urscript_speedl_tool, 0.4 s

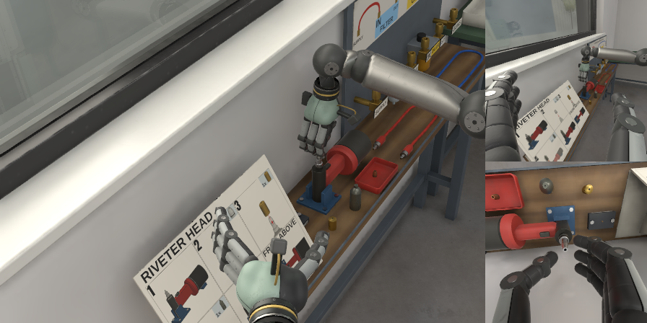R 115 946 1227, -11 99 -2, -58 -7 -81, 22, tips 0 -21 145, 23 19 147, 0 19 147, -23 19 146. L -9 643 634, 1 7 100, 98 21 -2, 126, tips 0 76 145, 23 -74 147, 0 -74 147, -23 -74 147. Base. Camera 1127, -5 62 78, 100 8 0

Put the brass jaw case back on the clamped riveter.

speedl(in_tool([0.075, 0.068, -0.009, 0.11, -0.22, -0.26]), a=5) # right
rq_move(190) # right
set_thumb([0.000, -0.012, 0.000]) # right
set_index([0.000, 0.012, 0.000]) # right
set_middle([0.000, 0.013, 0.000]) # right
set_ring([0.000, 0.014, -0.001]) # right
speedl(in_tool([0.000, 0.000, 0.000, 0.00, 0.00, 0.00]), a=5) # left
rq_move(0) # left
set_thumb([0.000, 0.000, 0.000]) # left
set_index([0.000, 0.000, 0.000]) # left
set_middle([0.000, 0.000, 0.000]) # left
set_ring([0.000, 0.000, 0.000]) # left
set_base([0.000, 0.000, 0.000])
